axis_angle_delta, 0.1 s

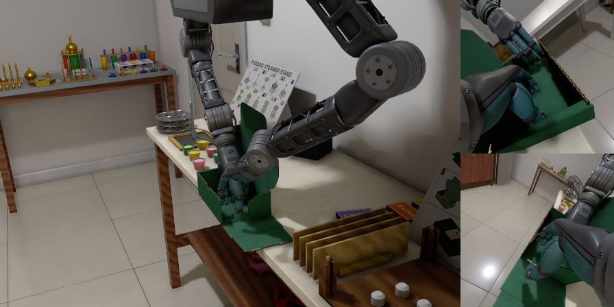R -55 -103 846, -14 4 -99, -4 100 5, 70, tips 15 4 125, 21 90 126, 4 89 125, -12 90 121. L 4 37 817, 0 0 -100, 4 100 0, 57, tips 15 -11 124, 21 -81 125, 4 -83 125, -13 -85 122. Base. Camera -488 -1181 1427, 35 87 -35, 92 -40 -5

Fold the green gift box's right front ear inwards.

right position: 0.5 -1.6 2.1; rotation: 0.24 -0.79 -0.57 7.9; gripper: 4.8; thumb: 0.0 1.1 0.0; index: 0.0 -1.1 0.0; middle: 0.0 -1.2 0.0; ring: 0.0 -1.2 0.0
left position: 0.2 0.4 -0.9; rotation: -0.60 -0.73 0.33 0.4; gripper: 5.9; thumb: 0.1 0.1 0.0; index: 0.0 -0.1 0.0; middle: 0.0 -0.1 0.0; ring: 0.0 -0.1 0.0
base: 0.0 0.0 0.0
